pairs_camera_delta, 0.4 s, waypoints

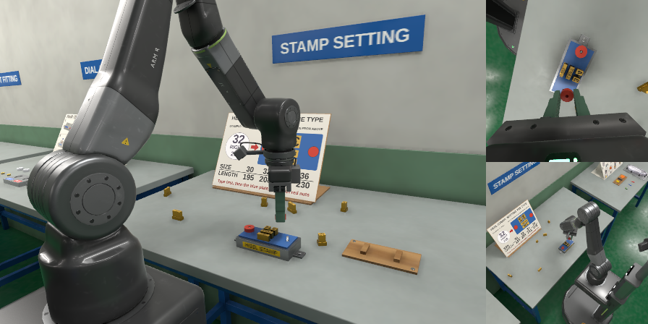R 86 119 739, 5 97 25, 10 -25 96, 25. Base. Camera 392, -5 -97 -24

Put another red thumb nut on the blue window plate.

position x=+16 y=+28 z=-7 rotation rx=-0.6 ry=-4.0 rz=-1.2 grip=-24 | base forward=+0 left=+0 turn_left=+0.0
